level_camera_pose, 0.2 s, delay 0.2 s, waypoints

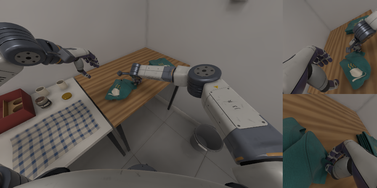R -47 500 559, 0 100 3, -4 -3 100, 1, tips 17 42 121, 21 58 124, 4 59 124, -13 56 122, -27 58 109. L -229 252 376, 8 97 25, -30 26 -92, 51, tips 15 -14 124, 21 -80 126, 4 -80 125, -13 -80 122, -27 -83 110. Base. Head 4 48. Camera 515, 0 74 67, 100 0 0
R488625390500600503496497600001t500500500i500500500m500500500r500500500l500500500 L443563344508597525470526408051t500500500i500500500m500500500r500500500l500500500 B500500500 E500500

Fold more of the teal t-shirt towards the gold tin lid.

R489623390500600503495497600001t500507497i500495498m500498499 L443565349508597525470526408040t500494500i500505500m500505500r500505500l500505500
